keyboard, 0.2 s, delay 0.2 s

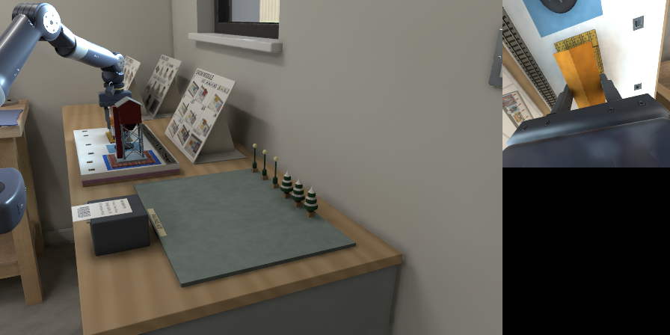R -484 368 1508, 0 100 1, -91 0 -41, 51. Base. Camera 452, 0 33 94, 100 -1 0

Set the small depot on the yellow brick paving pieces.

> x6
